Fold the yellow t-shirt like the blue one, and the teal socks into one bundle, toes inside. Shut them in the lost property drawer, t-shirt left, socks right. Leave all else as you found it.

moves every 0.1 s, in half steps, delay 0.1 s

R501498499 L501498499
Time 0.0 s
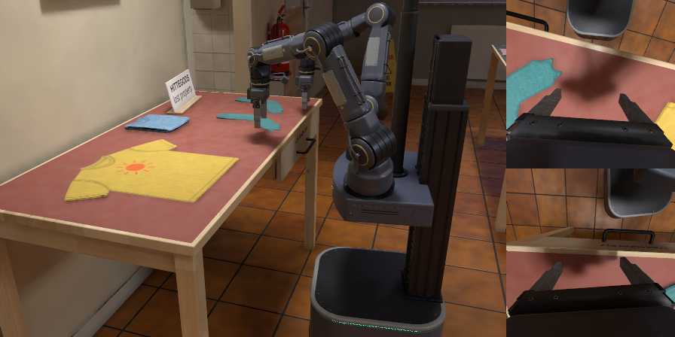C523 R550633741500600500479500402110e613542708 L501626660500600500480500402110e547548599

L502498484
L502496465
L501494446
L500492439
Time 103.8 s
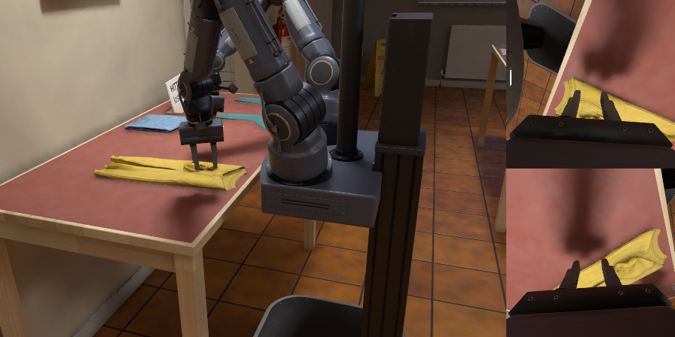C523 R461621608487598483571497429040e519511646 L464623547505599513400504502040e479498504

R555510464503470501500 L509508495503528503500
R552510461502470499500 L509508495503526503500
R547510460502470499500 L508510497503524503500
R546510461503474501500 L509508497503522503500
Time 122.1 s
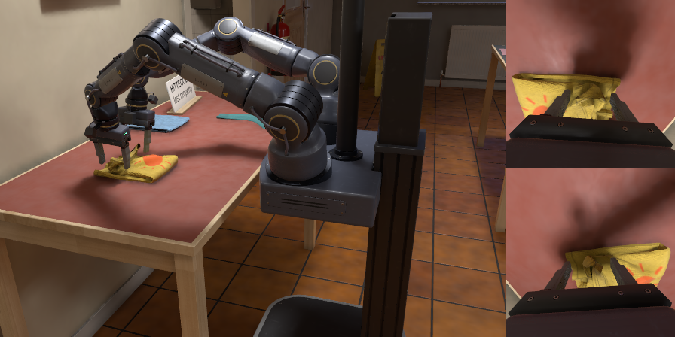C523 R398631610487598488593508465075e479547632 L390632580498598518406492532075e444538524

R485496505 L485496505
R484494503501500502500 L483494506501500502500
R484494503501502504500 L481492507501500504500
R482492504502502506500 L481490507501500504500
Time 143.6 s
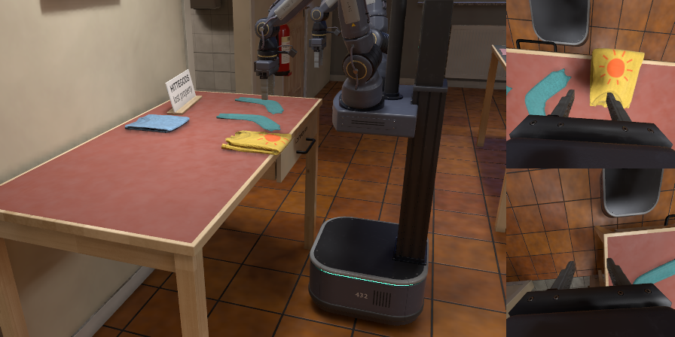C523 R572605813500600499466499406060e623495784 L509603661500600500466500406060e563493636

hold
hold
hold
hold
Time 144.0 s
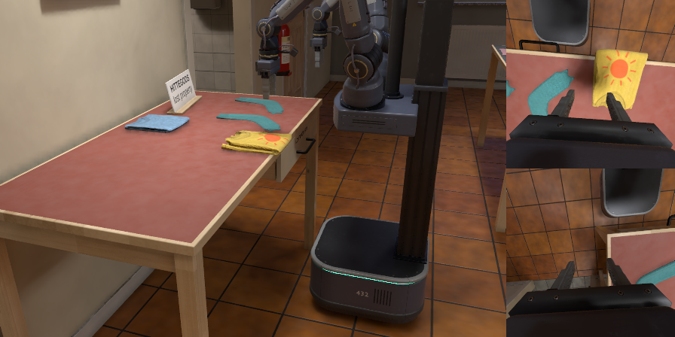C523 R572605814500600499466500406060e623495784 L509603661500600500466500406060e563493636

R499500498
R484498485 L502500499500504500500
R466498470500498500497 L502500499500508500497
R455500459 L500500500500510500500
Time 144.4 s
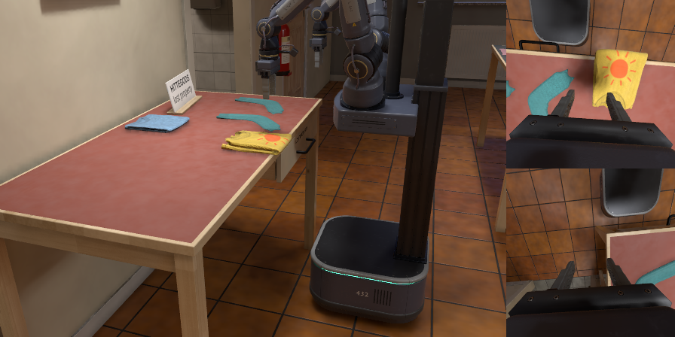C523 R569605811500600499466500406060e622495785 L509603662500600500463500407060e563493636

R450500454 L501500502500512500500
R446500449 L503502503500514500500
R441500447501498502495 L504504505500514500496
R437502444 L502506506500514500500
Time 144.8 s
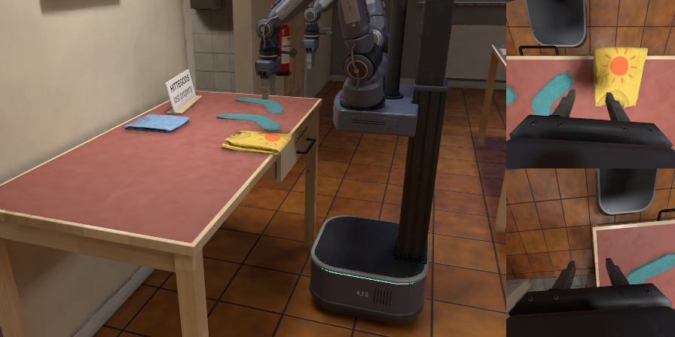C523 R557606801500600500467500406052e615496787 L509604662500600500455500411053e563494637

R434502441500498500500 L501506508500516500500
R432504441 L502506512500516500500
R429504438500498500495 L503508514500516500496
R428506434 L503510516500518500500
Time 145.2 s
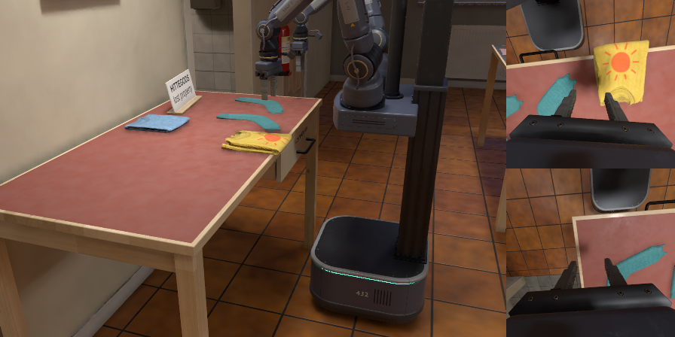C523 R544607790501600500468500405047e603499787 L509605664500600500446500416049e561494638

R428506434499498503500 L503512516501518502500
R425506433 L503514520501518502500
R425506433501498502495 L503514520500518500496
R425508431500498500500 L502516523500518500500
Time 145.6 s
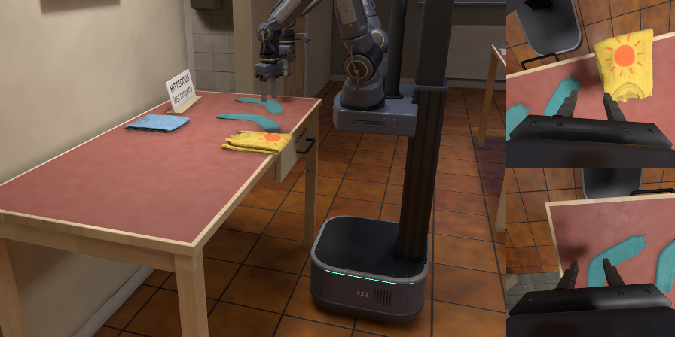C523 R528608776500600500469500405042e588503785 L510608668500600500435500424045e558495640

R425510431500496500500 L502516523500518500497
R428510434 L504518524500518500500
R428512434 L505518526500518500500
R428514436501498502500 L504518524500518500500
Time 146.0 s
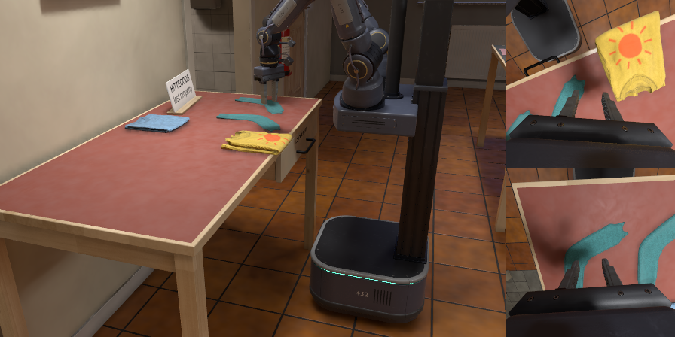C523 R512610762501600500471500404042e573509778 L510612673500600500426500433042e553496643

R430520434501498502497 L503520527500518500497
R430524436 L501522527500518500500
R434528441498498501500 L504522528500516500500
R437532444 L503524531501514502500
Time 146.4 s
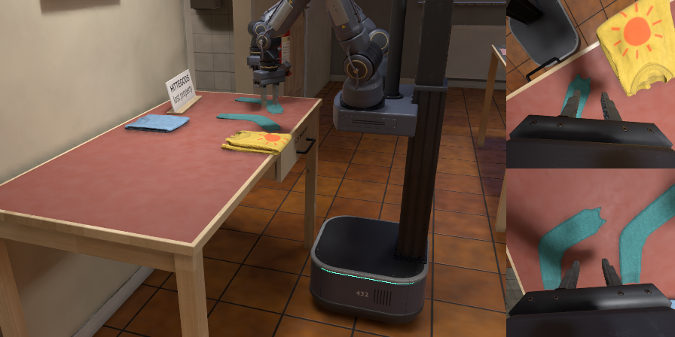C523 R495616747500600500472500404039e559519769 L510617680500600500417500445039e548498648

R443534446e445560464 L503528533501514502500
R444536445501498502500 L502530535502514499500
R446536451 L502532535500514500500
R450532456501498502500 L501530533500512500500
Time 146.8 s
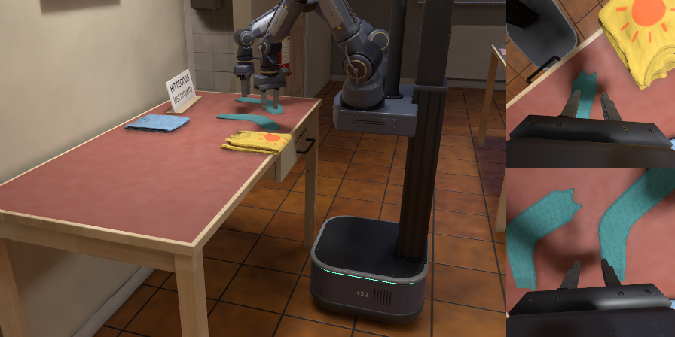C523 R484623737501600500473500404039e549531760 L510623686500600500412500452039e542501654

R455530459 L503530533500510500500
R461528463 L502526529500508500500
R467526467498498501500 L502524525500508500500
R483514481 L502514516
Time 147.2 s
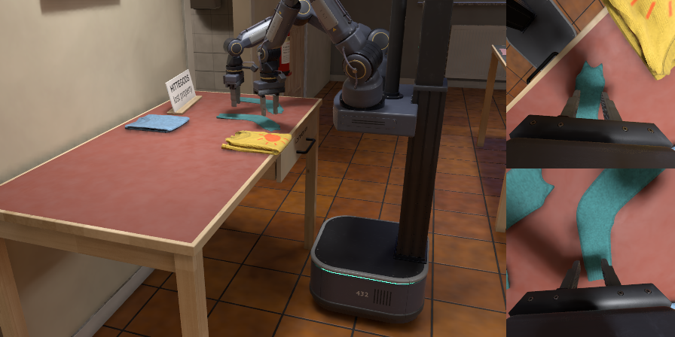C523 R474629728500600500474500403039e543543752 L510629692500600500409500459039e537505660

R495504493
R503498501501500502500
R503498501
hold
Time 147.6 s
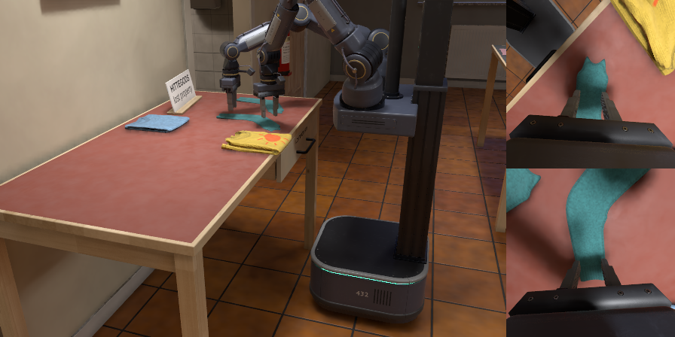C523 R473631727500600500475500403039e542544751 L510631694500600500408500460039e537506661

R500506500 L502506499
R503514501 L502514499
R503520501 L502520499
R503522501 L503522501
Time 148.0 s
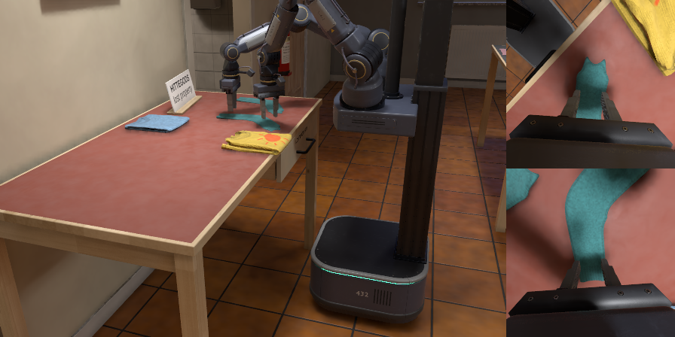C523 R473633726500600500475500403039e542546751 L510633694501600500408500460039e535507663

R503524501 L503524501
R503522501 L503524501
R502520499 L502520499
R502516499 L502516499
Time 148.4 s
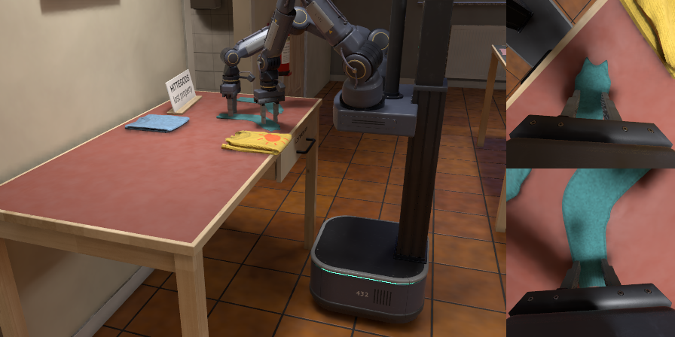C523 R473638726500600500475500403039e541549750 L510638694501600500408500460039e532510665

R503510501500500500497 L500510500
R503502501500500500508 L501502502501500502497
L503498501501500502496
L503498501500502500508
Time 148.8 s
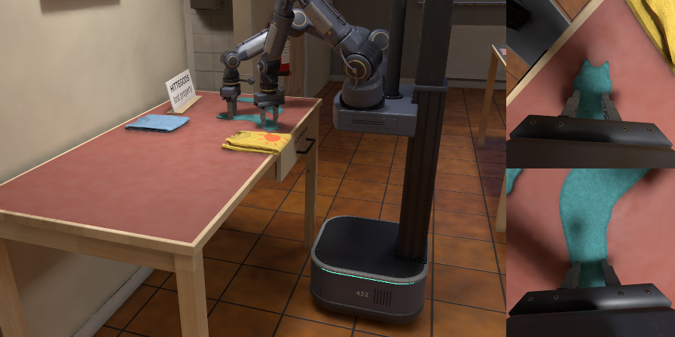C523 R473640726500600500475500403037e541550750 L510640694500600500408500460039e532510666

hold
L502500499500500500500
hold
hold
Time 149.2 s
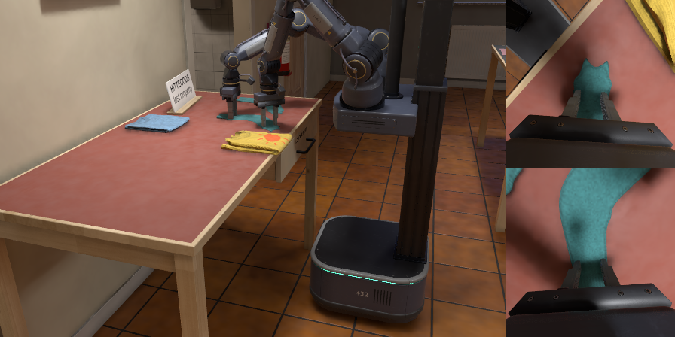C523 R473640726500600500475500403037e541550750 L510640694500600500408500461037e531511666

L503498501
hold
hold
hold
R503500501
hold
R503500503
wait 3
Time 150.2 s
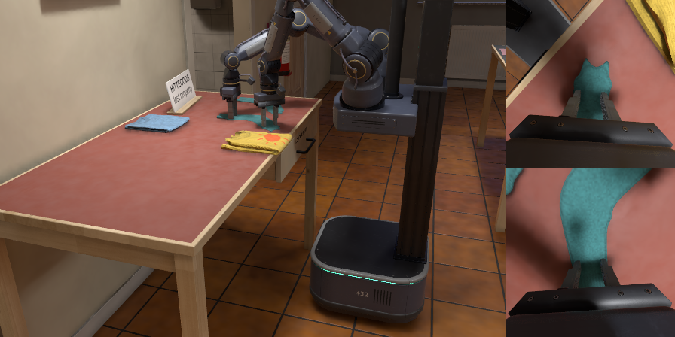C523 R473640727500600500475500403037e541549751 L510640694500600500408500461037e531511666

L502500499
R502502499500500500492 L502502499500500500492
hold
R501502502 L501500502
R501502502500500500504
R503502501500500500503
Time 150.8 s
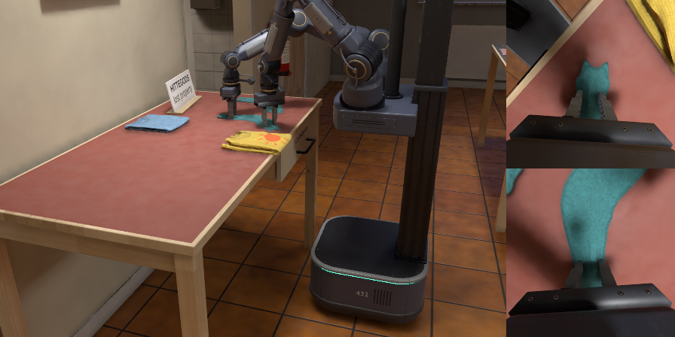C523 R472640727500600500475500403029e540550750 L510640694500600500408500461029e531511666

hold
R502502499500500500495 L502500499500500500494
hold
hold
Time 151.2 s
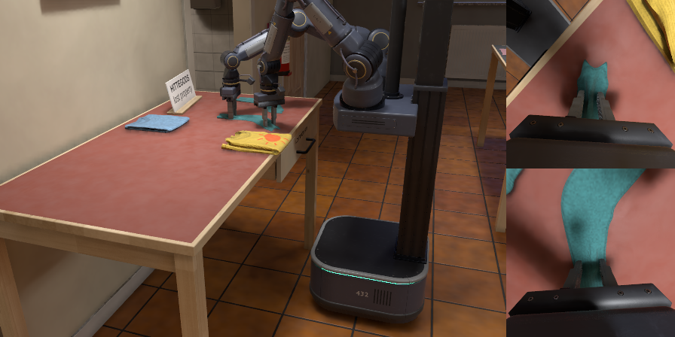C523 R472640727500600500475500403032e540550750 L510640694500600500408500461023e531511666

L501500502
R503502501500500500492 L501500502500500500494
hold
R500502500498500501503
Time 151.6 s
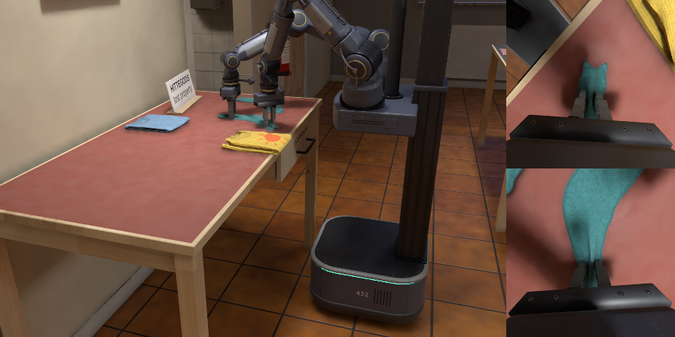C523 R472640727501600500475500403016e540550750 L510640694500600500408500461017e531511666

hold
hold
hold
R503502501501500502490 L502500499500500500493
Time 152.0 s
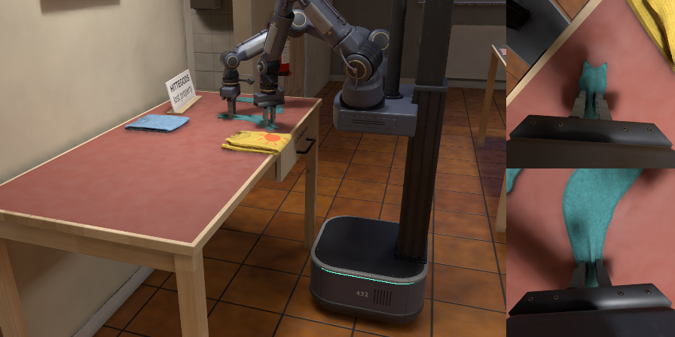C523 R472640727500600500475500403019e540550750 L510640694500600500408500461017e531511666

R503502501501500502490
R503502501500500500490
L500500500500500500504
hold
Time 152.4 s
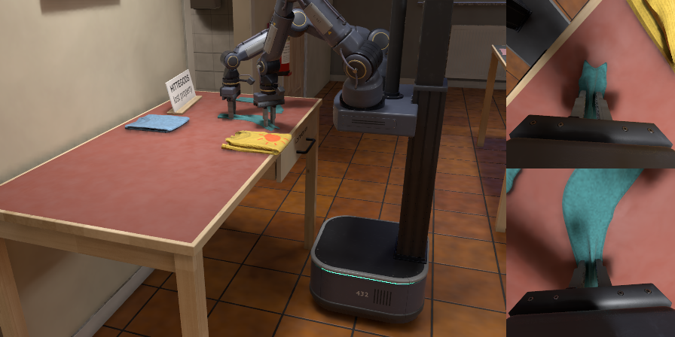C523 R472640727500600500475500403009e540550751 L510640694500600500408501461013e531511666

R502502499500500500504 L503500501
R502502499500500500495 L503500501501500502495
R502502499500500500495 L503500501501500502494
R502502499500500500495 L501500502500500500494
